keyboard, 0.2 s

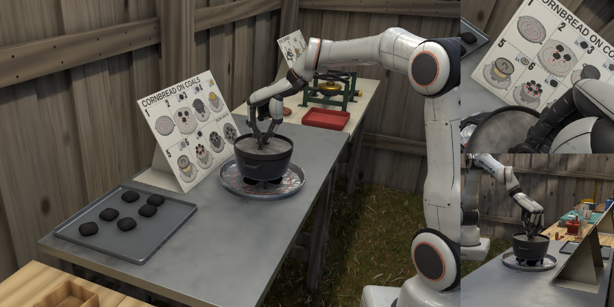R 109 492 1190, 0 100 0, -90 0 44, 0, tips 21 57 176, 33 75 177, 9 74 178, -15 61 79, -31 60 72. Base. Camera 638, 1 42 91, 100 -2 0

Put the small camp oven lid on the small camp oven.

> d1 f3 w1 thumb 0 -3 1 index 1 2 1 middle 0 2 0
